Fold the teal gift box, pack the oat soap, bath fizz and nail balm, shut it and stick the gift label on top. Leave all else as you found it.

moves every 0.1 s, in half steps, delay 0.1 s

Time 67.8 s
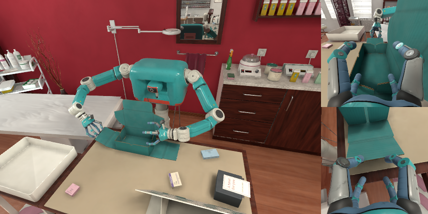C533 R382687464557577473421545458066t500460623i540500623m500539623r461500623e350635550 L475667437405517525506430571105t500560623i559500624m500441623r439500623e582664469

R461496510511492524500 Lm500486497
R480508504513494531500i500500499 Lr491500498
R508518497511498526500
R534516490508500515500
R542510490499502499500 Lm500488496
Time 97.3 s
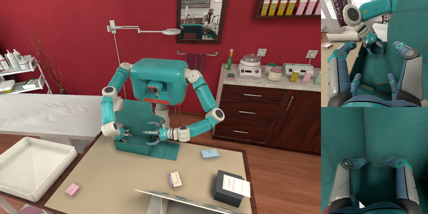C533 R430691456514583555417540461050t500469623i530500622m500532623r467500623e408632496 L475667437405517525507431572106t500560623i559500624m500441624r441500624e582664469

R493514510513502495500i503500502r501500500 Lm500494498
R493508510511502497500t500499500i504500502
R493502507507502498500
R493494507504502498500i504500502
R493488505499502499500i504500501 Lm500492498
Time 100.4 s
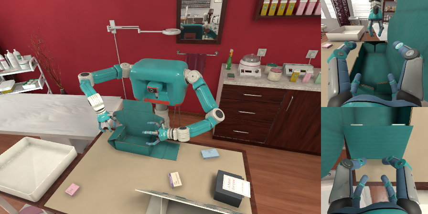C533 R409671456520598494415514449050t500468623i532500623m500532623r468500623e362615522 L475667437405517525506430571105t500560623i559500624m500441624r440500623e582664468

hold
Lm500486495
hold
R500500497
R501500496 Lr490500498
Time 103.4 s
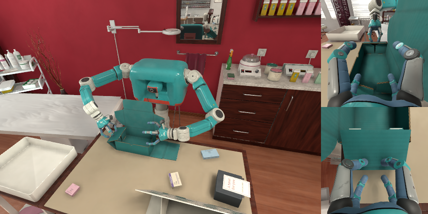C533 R412681454547587486422534448047t500471623i528500622m500532623r468500623e359627527 L475667437405517525506430572107t500560623i559500624m500440623r440500623e582664468

Rt500492503i517500504
Rt500491502i518500503 Lm500490497
Ri519500503
Rt500490502
R513520498i520500504
R504508501t500489503
R497498503i520500503
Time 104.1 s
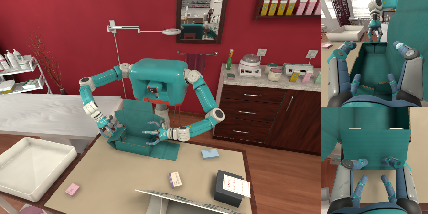C533 R412681454547587486422533448050t500469623i530500623m500532623r468500623e358627528 L475667437405517525506430572106t500560623i559500624m500440623r440500623e582664468

R493490502t500494501i519500502 Lm500490497
R487486502501500499500t500504499 Lm500490497
R480484504501500496500t500507498i504500500
R482490505500500497500t500507498i496500500
R490494502499500499500i487500499
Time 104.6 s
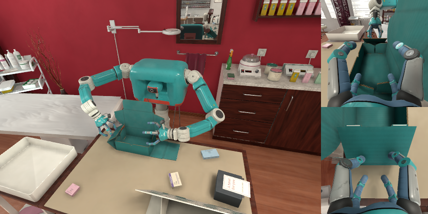C533 R408678456548587487422535448053t500466624i548500625m500532623r468500623e357626530 L475667437405517525506430571105t500560623i559500624m500441624r440500623e582664468

Ri485500498
hold
R501500499i494500499 Lm500488496
R497502500501500499500i497500499
R490502502500500497500
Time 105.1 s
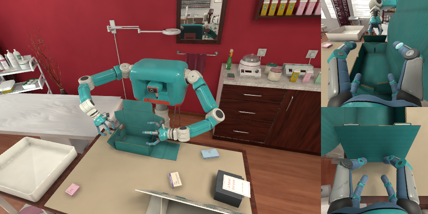C533 R407678456548587486422535447051t500468623i533500624m500532623r468500623e356626531 L475667437405517525506430571105t500560623i559500624m500441623r440500623e582664468

R487504502498500496500
R487506502498500496500
R493510502500500497500
R500512500
R507512498 Lm500487497
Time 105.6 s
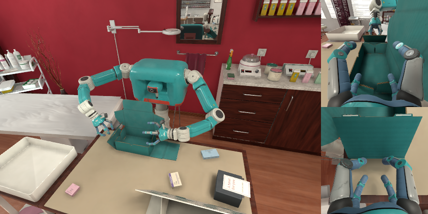C533 R405680457551585486424537447051t500468623i532500623m500532623r468500623e355628533 L475667437405517525506430571105t500560623i559500624m500441623r440500623e582664468

R510514495 Lm500487496
R513514495
R513512495 Lm500487496
R513514495
R514518497
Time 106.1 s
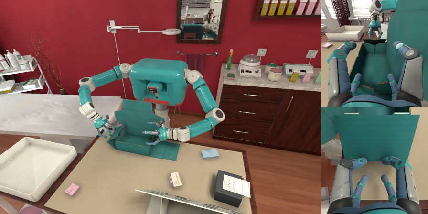C533 R407682456551585486424537447050t500468623i531500622m500532623r468500623e356629531 L475667437405517525506430571105t500560623i559500624m500441623r440500623e582664468

R518522495
R522524496i502500502 Lm500487496
R525526496
Rt500497502i505500503
R518520498i507500503
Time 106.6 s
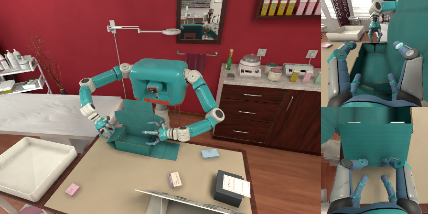C533 R408684455551584485424537447047t500472621i527500621m500532623r468500623e357630531 L475667437405517525506430571106t500560623i559500624m500440623r440500623e582664469

Rt500495503i508500504
Rt500494503i509500504 Lm500487497r490500498
Rt500493503i510500504
Ri511500504
Rt500492503i512500504 Lm500488496
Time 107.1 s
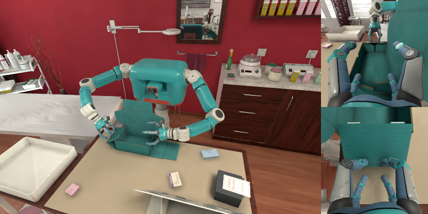C533 R408684455551584485424537447047t500472622i527500622m500532623r468500623e357630531 L475667437405517525506430572107t500560623i559500624m500439624r440500624e582664469

Rt500491503i513500504 Lm500489496
R521520498i514500504
R524522498t500490503i515500504
R525522496t500489504i516500504e511504485
R525522496i517500504 Lm500489496
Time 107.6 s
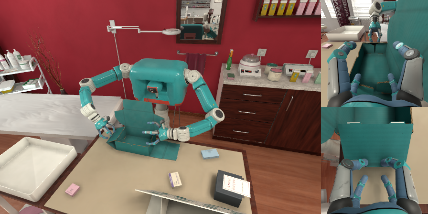C533 R408684455552584485424537447047t500472622i527500622m500532623r468500623e357630530 L475667437405517525506430572106t500560623i559500624m500440624r440500624e582664469

Rt500488504i518500504 Lr491500497
Rt500487503i518500504
Rt500486503i519500504
Ri520500504 Lr490500497
R510514501t500486500i521500500m500507500r493500500
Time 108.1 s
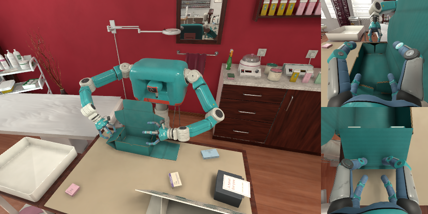C533 R410684455552584485424537447054t500465624i535500624m500532623r468500623e357630530 L475667437405517525506430571105t500560623i559500624m500441623r441500623e582664469

R499500504503498500500t500484500i523500500m500508500r492500500
R486488506500500494500t500486499i523500499
R475478504497502486500t500501499
R472476507493504475500t500509499i504500499
R480484506491506462500t500509499i490500500 Lm500487497r490500497
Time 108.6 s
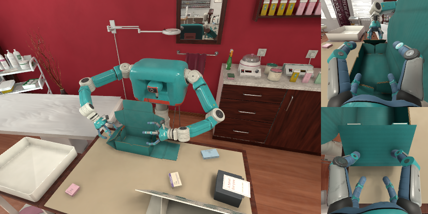C533 R405681456560578482428544447072t500454624i557500623m500539623r461500623e355631535 L475667437405517525506430571105t500560623i559500624m500441623r441500623e582664469

R497494500488506454500t500506500i484500500
R520504494485506451500i485500500 Lm500487497
R539504487484504453500t500501500 Lm500487496
R550494484486502457500
R559482481489498465500
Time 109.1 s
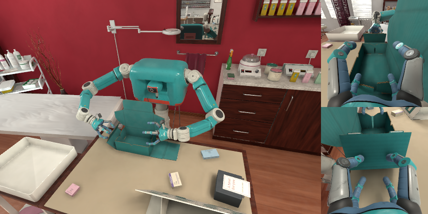C533 R412679455586543472449563442066t500460623i541500624m500540623r460500623e357647541 L475667437405517525506430571106t500560623i559500624m500441624r440500623e582664469

R567472480493494475500
R563470482497492492500 Lr490500497
R548480487503494511500
R531492493508496527500e496452469
R517498497510498534500r501500500e493442472
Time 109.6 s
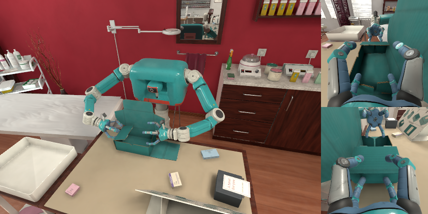C533 R425674451589539476455565439066t500460623i540500624m500540623r459500623e360646533 L475667437405517525506430571105t500560623i559500624m500441624r440500623e582664469

R514500497510500534500e496444475
R514500497510500536500
R513502495510500536500 Lm500486495
R513504495510500536500r502500500
R511504497510500536500
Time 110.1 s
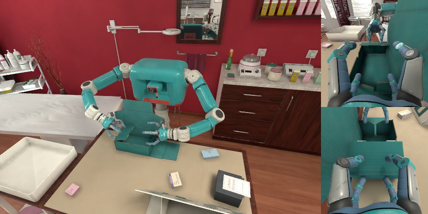C533 R428675450569570481434550444067t500460623i540500624m500540623r459500623e361631526 L475667437405517525506430571105t500560623i559500624m500441623r441500623e582664469

R511504497511500535500m500499500
R508504497510500536500
R508506497510500536500
R508506497510500536500 Lr489500498
R508506497510500536500i500500499r500500499 Lm500485496
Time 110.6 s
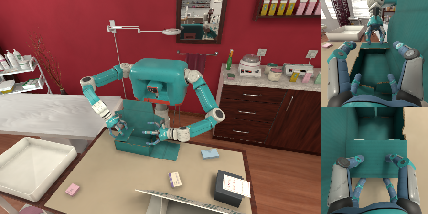C533 R430677450545589488421533448066t500460623i540500624m500540623r461500623e368620516 L475667437405517525506430571105t500560623i559500624m500441623r440500623e582664469

R507508498508500535500
R506514497510500536500 Lr490500497
R506518497510500536500r500500501
R506518497510500536500 Lr491500497
R503524497508500529500i499500501
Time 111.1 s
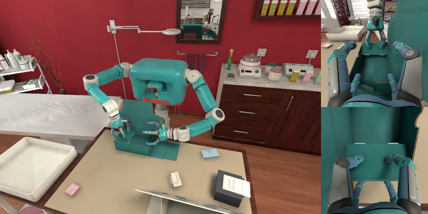C533 R431680450513599496414509450066t500460623i540500622m500540623r460500623e380614506 L475667437405517525506430571107t500560623i559500624m500440623r440500624e582663469

R500534497506500520500
R493538502503500511500 Lm500487495
R485532505
R483522503 Lr491500497
R490510502 Lm500487496
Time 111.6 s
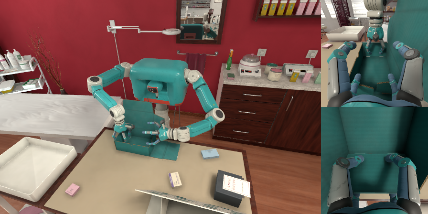C533 R429688450500600499413499450066t500460623i540500623m500540623r461500624e383616503 L475667437405517525506430571106t500560623i559500624m500441623r440500623e582664469

hold
hold
hold
R499500499m500495500r505500500
R496500499
R494500500m500495500r506500500
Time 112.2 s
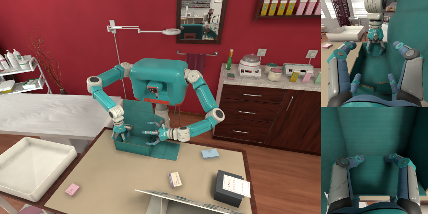C533 R428689450500600499413500450063t500460623i540500623m500536623r464500624e383617504 L475667437405517525506430571106t500560623i559500624m500441623r440500623e582663469

Rm500495500r506500500
R497498500m500495500r506500500
R496498499m500495500r506500500
Rm500495500r506500500 Lr491500498
Ri499500500m500495500r506500500
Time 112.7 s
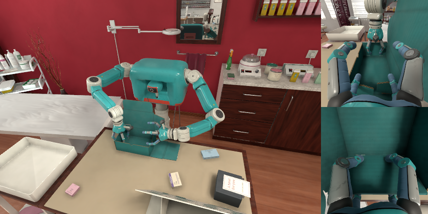C533 R427689450500600499413500450057t500460623i540500624m500530623r472500624e382616504 L475667437405517525506430571106t500560623i559500624m500441623r440500623e582663469

Rm500495500r506500500
Rm500495500r506500500
Rm500495500r506500500 Lm500486497
Rm500495500r506500500
Rm500495500r506500500 Lr492500498
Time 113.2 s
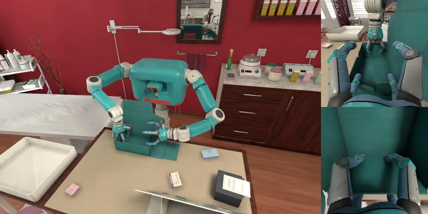C533 R427689450500600499413500450050t500460623i541500624m500523623r480500624e382616504 L475667437405517525506430571107t500560623i559500624m500440624r440500623e582663469

Rm500495500r506500499 Lm500487496
Rm500495500r507500499
Rm500495500r506500500
Rm500495500r501500500 Lm500488496
Rm500495500r500500499 Lm500488495
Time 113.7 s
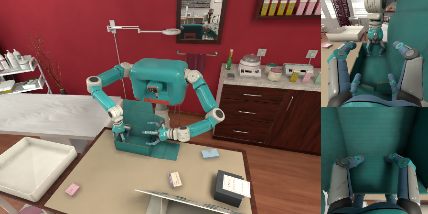C533 R427689451500600499413499450042t500460623i541500624m500515623r486500624e382616504 L475667437405517525506430571107t500560623i559500624m500440624r440500623e582663469

Rm500495500
R500500500t500501500i498500499m500498499r504500498 Lm500488495
Rt500514497i480500495m500483490r520500489
Rt500526491i464500486m500470476r533500476
Rt500531486i458500478m500464466r537500466
Rt500519491i470500483m500471473r531500471
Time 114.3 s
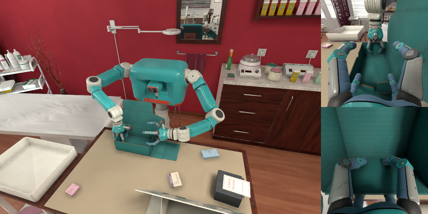C533 R426689451499600500413499450012t500480617i520500618m500506618r495500619e382616504 L475667437405517525506430571105t500560623i559500624m500441623r440500623e582663469

Rt500515493i473500484m500466471r536500469 Lm500486496
Rt500515493
Ri473500484m500467471r535500469
R508494497t500509496i481500490m500478482r523500481
Rt500497502i497500499m500504498r497500497 Lm500486496
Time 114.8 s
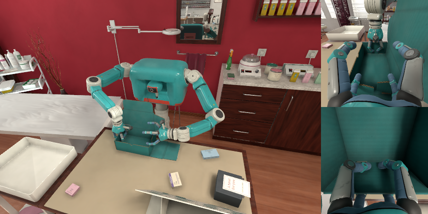C533 R426689451499600500413499450011t500481619i520500620m500505621r495500622e382616504 L475667437405517525506430571105t500560623i559500624m500441623r440500623e582663469

R508494497t500489504i510500503m500524502r476500501
R507490498t500487505i513500504m500526503r473500502 Lm500486496
R504468498t500490503i513500504m500526503r473500502
R499446499t500496501i506500501m500512501r488500501
R499432499m500503500r497500500 Lm500486496
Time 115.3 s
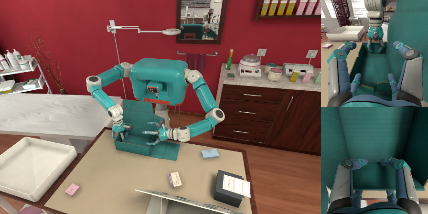C533 R427684450500600499413499450050t500468624i531500624m500532623r468500623e382613505 L475667437405517525506430572106t500560623i559500624m500441623r440500623e582663469

R497434500r502500500
R486450503e490466510
R472472507 Lm500486496
R475498507t500501500
R486516503
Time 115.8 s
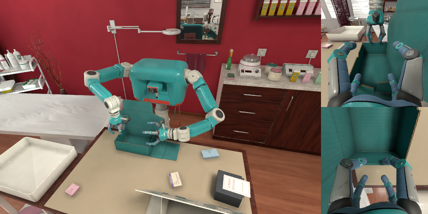C533 R423673452500600499413499450051t500468623i532500623m500532623r468500623e378606508 L475667437405517525506430572106t500560623i559500624m500440623r440500623e582664469

R496522499
R499522499
R499528499 Lr492500497
R499534499i500500501
Lm500488496
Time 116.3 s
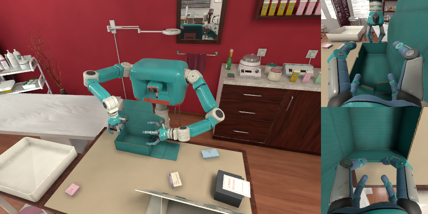C533 R423674452501600499413500450051t500468623i532500622m500532623r468500623e378608508 L475667437405517525507431572107t500560623i559500624m500439623r441500623e582664469

Rm500498500r501500500 Lr492500498
Rt500504499i495500499m500493498r507500498 Lm500489496
Rt500507499i490500498m500488497r512500497
Rt500508498i488500497m500487496r512500496 L501518499t500496501i497500500m500498499r501500500
R494518497i491500499m500492498r507500498 L504502501t500488500i489500499m500511500r512500500
